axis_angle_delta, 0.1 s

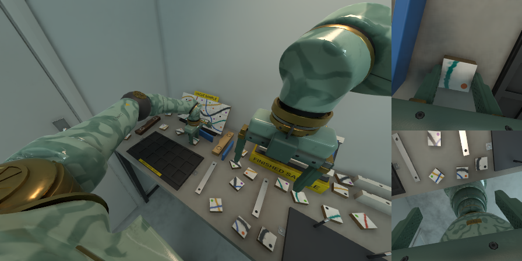R 347 24 308, 0 0 -100, 0 -100 0, 110. L 577 383 21, -1 -1 -100, -100 -4 1, 45. Base. Head 36 39. Camera 128 50 547, 63 45 -63, 58 -81 0

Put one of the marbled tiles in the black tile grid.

right position: 0.0 0.0 0.0
left position: 0.0 0.1 1.3; rotation: -0.86 -0.50 0.01 0.4; gripper: 3.5
